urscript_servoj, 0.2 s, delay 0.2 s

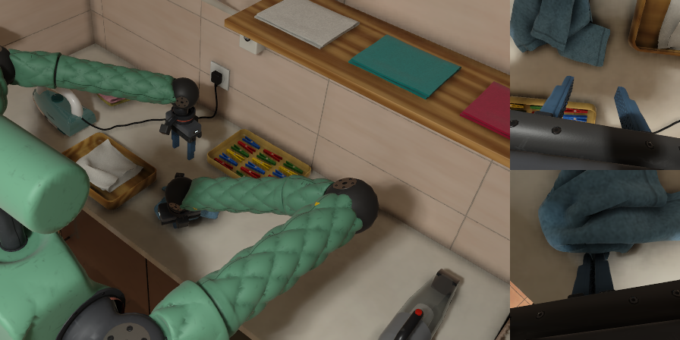R joints 95 13 -119 113 -117 50 53, 618 169 23, 21 28 -94, 85 -53 3, 4. L joints 89 53 -97 105 87 -82 45, 770 289 141, 0 0 -100, 13 99 0, 58. Torso joints 782. Base. Camera -229 -648 1340, 61 41 -68, 62 -78 8
servoj([1.6562, 0.2256, -2.0767, 1.9646, -2.0372, 0.8734, 0.9273]) # right
rq_move(247) # right
servoj([1.5610, 0.9274, -1.6994, 1.8338, 1.5155, -1.4380, 0.7856]) # left
rq_move(120) # left
set_torso([0.782])
set_base([0.000, 0.000, 0.0000])

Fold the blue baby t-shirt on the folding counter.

servoj([1.6515, 0.2376, -2.0805, 1.9826, -2.1006, 0.8586, 0.9322]) # right
rq_move(255) # right
servoj([1.4895, 0.8911, -1.7258, 1.7989, 1.4617, -1.3709, 0.7480]) # left
set_torso([0.785])
set_base([0.000, 0.000, -0.0007])
